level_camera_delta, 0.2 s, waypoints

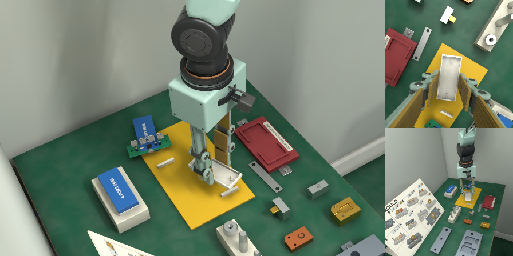R -34 914 751, -1 100 -1, -62 -1 -78, 43. Camera 996, -6 73 68, 100 8 0

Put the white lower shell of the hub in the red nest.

R525500526501512499493
